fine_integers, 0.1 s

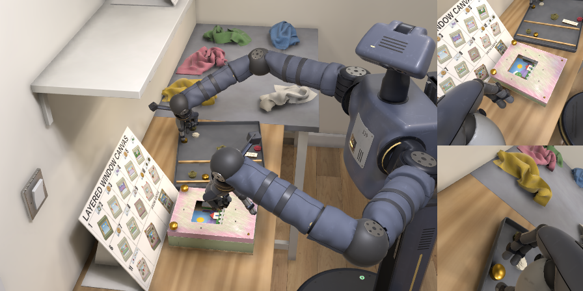R 598 -501 42, 0 1 -100, -25 -97 -1, 32, tips 15 23 124, 24 70 126, 6 70 125, -10 41 67, -21 39 60. L 502 211 306, -45 0 -90, -57 77 29, 77, tips 15 -1 124, 24 -92 126, 6 -93 125, -10 -40 66, -21 -39 60. Base. Camera 653 1139 1165, -9 -81 -59, -99 13 -2
59785,-50118,4192,-31089,3906,-13,3188,1460,2336,12391,2379,7050,12577,649,6998,12511,-971,4053,6654,-2100,3894,5950,50248,21060,30623,9182,-25393,-2182,7701,1531,-54,12443,2415,-9235,12552,647,-9274,12535,-986,-4019,6588,-2120,-3863,5970,0,0,0

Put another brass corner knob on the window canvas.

59735,-50472,3797,-31032,4189,17,3241,1475,2302,12393,2376,7092,12576,646,6915,12511,-975,4060,6597,-2076,3887,5953,50220,21044,30631,9177,-25390,-2181,7742,1536,25,12444,2410,-9294,12551,640,-9252,12533,-991,-4012,6562,-2059,-3875,5904,1,-1,-2
